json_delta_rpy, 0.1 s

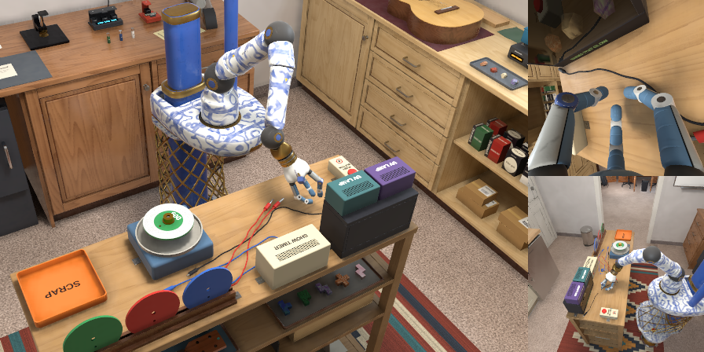R 569 -22 57, 52 32 -79, -67 -42 -61, 26, tips 0 -21 147, 18 11 147, -18 11 147. Base. Camera 1528 -1180 1385, -55 53 -64, 66 75 5

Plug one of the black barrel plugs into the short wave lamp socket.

{"arm": {"position": {"x": 14.0, "y": 1.7, "z": -5.6}, "grip": 0.18}}
